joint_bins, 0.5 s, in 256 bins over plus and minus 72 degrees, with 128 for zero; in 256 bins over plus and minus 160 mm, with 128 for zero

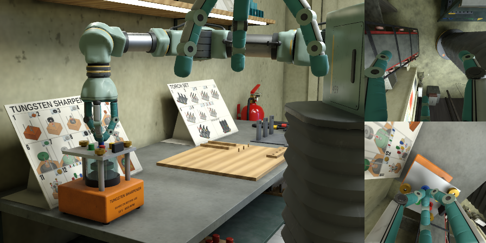R joints 93 24 -93 57 -122 109 26, 638 -204 191, 0 0 -100, -89 47 0, 0, tips 0 -7 147, 7 4 147, -6 4 147. L joints -10 125 28 116 -86 105 -86, 346 359 386, 0 0 -100, 0 -100 0, 142, tips 0 82 147, 71 -41 147, -71 -41 147. Torso joints 443. Base. Camera 411 849 397, 2 -99 -16, -100 -2 0

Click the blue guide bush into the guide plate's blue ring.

129 128 128 129 128 128 128 40 128 115 129 141 136 131 115 136 130 129 127 128 129 128 128 128 255 128 128 128 128 128 128 128 128 128 128 128 128 128
